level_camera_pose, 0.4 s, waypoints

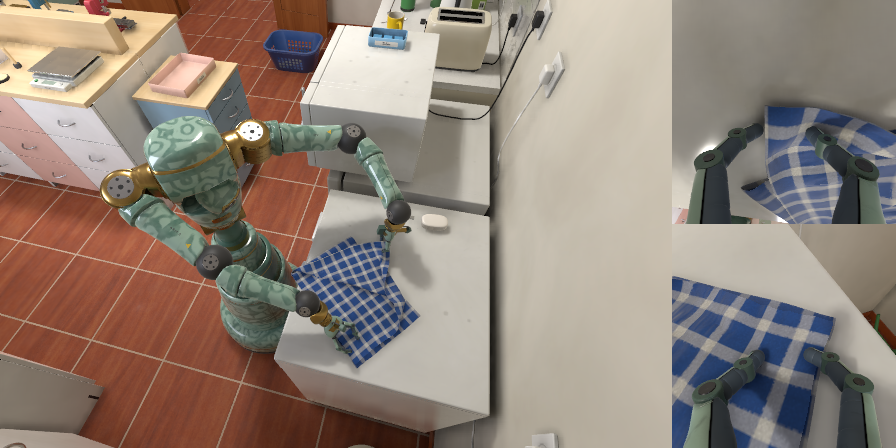R 15 922 240, 67 62 -41, -52 0 -85, 28, tips 0 -19 97, 0 19 97. L 117 923 542, -18 98 -1, 7 0 -100, 30, tips 0 21 96, 0 -20 97. Camera 1784, -3 83 56, 100 3 0
R504731310567562459448500415028t500500500i500500500 L529731386482598499507500400030t500500500i500500500

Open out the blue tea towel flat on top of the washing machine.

R504731310567562459448500415018t500505500i500495500 L529731386482598499507500400020t500495500i500505500
